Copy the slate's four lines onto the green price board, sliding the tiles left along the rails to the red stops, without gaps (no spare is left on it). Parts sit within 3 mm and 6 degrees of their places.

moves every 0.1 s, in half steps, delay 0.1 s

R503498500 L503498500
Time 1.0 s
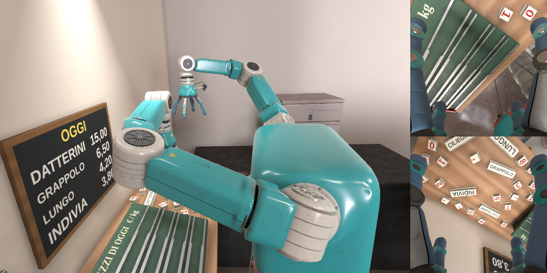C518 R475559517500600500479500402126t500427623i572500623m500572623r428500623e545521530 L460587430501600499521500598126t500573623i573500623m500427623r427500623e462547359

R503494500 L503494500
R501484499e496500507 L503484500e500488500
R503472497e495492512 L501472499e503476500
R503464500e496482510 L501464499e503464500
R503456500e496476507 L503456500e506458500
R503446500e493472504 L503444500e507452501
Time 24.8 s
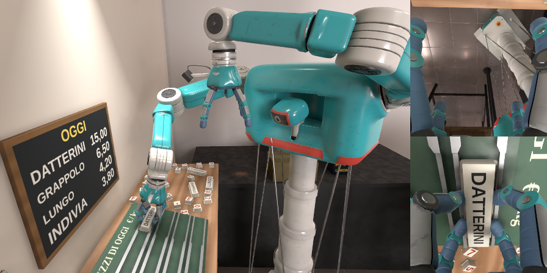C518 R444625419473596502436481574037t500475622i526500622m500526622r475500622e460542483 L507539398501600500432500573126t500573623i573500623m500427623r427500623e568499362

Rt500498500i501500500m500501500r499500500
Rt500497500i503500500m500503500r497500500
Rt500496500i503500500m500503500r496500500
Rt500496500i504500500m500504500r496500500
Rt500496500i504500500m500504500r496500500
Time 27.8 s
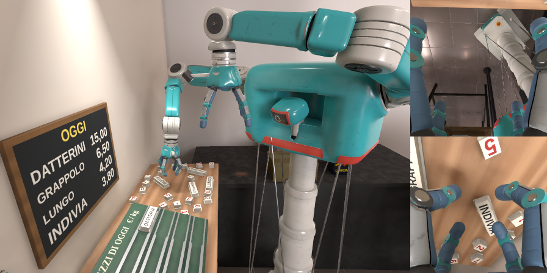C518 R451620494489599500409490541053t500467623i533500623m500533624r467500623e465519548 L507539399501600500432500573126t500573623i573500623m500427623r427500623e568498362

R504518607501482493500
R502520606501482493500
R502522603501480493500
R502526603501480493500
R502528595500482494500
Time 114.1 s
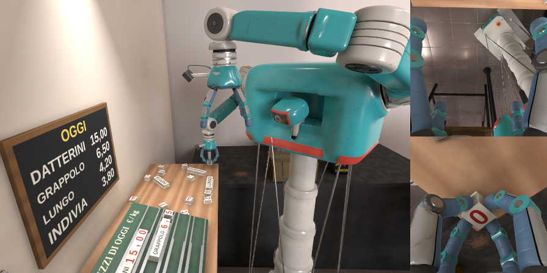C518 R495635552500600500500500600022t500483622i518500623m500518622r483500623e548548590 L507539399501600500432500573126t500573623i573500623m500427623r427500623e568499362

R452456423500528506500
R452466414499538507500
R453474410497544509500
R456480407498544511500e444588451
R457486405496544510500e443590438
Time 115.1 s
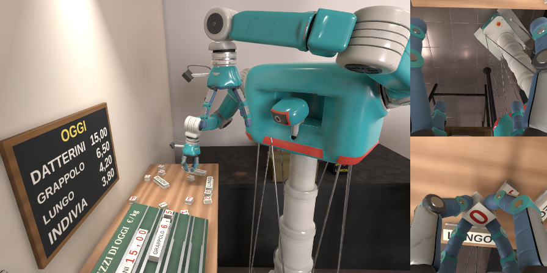C518 R471623503483598501567511573022t500483622i518500623m500518622r483500623e515580569 L507539399501600500432500573126t500573623i573500623m500427623r427500623e568499362

R472500398490546510500e415514424
R476500399490544510500e423512418
R478500400490544510500e432510415
R481502397488544510500e437506409
R483504397486544512500e444502407
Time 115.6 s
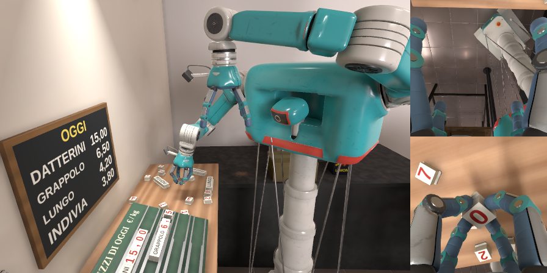C518 R463624475473596502589524538022t500483622i518500623m500518622r483500623e492584547 L507539399501600500432500573126t500573623i573500623m500427623r427500623e568498362

R489504397485544510500e451498406
R492504400485542510500e458494404
R495504411488534508500e466490414
R497504427490526507500e475488427
R501502449493516504500e484490450
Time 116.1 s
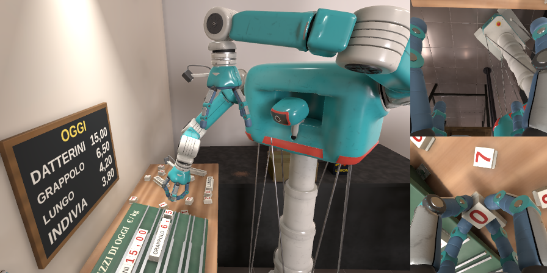C518 R460625448465594502594535501022t500483622i518500623m500518622r483500623e479583522 L507539398501600500432500573126t500573623i573500623m500427623r427500623e568499362

R503500470e489492471
R502498489e495494487
R501498499e500498497
hold
hold
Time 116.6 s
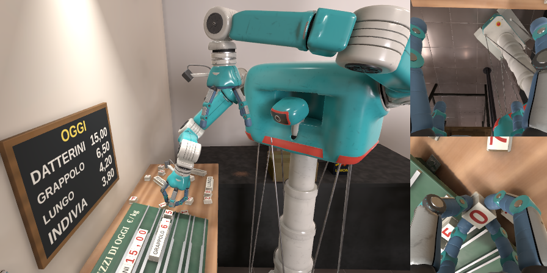C518 R460626442464593502593536496022t500483622i518500623m500518622r483500623e476581514 L507539398501600500432500573126t500573623i573500623m500427623r427500623e568498362

hold
hold
R501496501500502500500
hold
R501496501
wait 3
R498502493
R497506483e491490483
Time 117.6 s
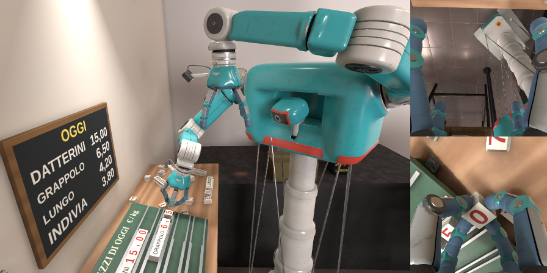C518 R460626442464593502593536495022t500483622i518500623m500518622r483500623e477581514 L507539398501600500432500573126t500573623i573500623m500427623r427500623e568498362

R498508476e482482475
R497506470e481480471
R500502467e483480465
R503500465e485478464
R502498466500500494500e486478465
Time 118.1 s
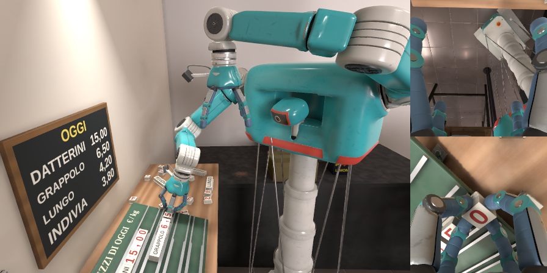C518 R459628435464593502593536495022t500483622i518500623m500518622r483500623e473577507 L507539399501600500432500573126t500573623i573500623m500427623r427500623e568499362

R502500469500500489500e493484469
R496500475499500486500
R495500482499498486500
R498500490500500492500t500509496r510500496
hold
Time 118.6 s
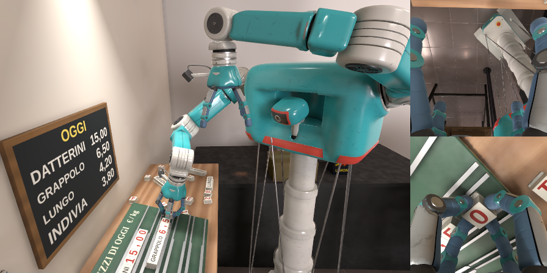C518 R459628428473596502596527495022t500482622i518500623m500518622r483500623e471573500 L507539399501600500432500573126t500573623i573500623m500427623r427500623e568498362

R500500500
hold
hold
R502494504
R505488510499500501500
R505486524500500511500r512499495
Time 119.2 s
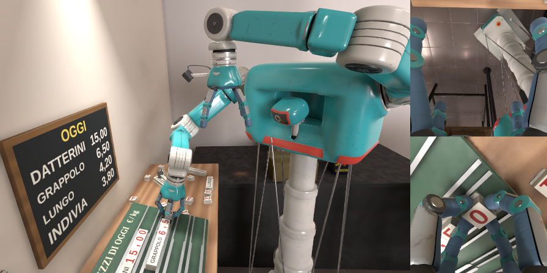C518 R459628427474597501596526495022t500483622i518500623m500518623r483500623e471573499 L507539398501600500432500573126t500573623i573500623m500427623r427500623e568498362

R506488535502500518500e491492527
R504498534501500514500e488488524
R501504523500500506500e489488517
R497506509
R498504496
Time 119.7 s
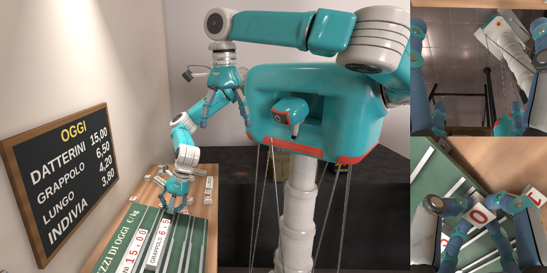C518 R459627434465594502593535495022t500483622i518500623m500518623r483500623e469571505 L507539399501600500432500573126t500573623i573500623m500427623r427500623e568498362

R502502486
R502500480
R502498477500500494500
R501500479498500490500
R499498483498500487500
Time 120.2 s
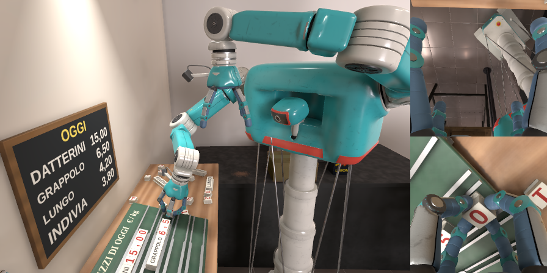C518 R459628430466594502594534495022t500482622i518500623m500518623r483500623e469571501 L507539398501600500432500573126t500573623i573500623m500427623r427500623e568498362

R498498487499500486500
R498498493
R500498497
hold
hold
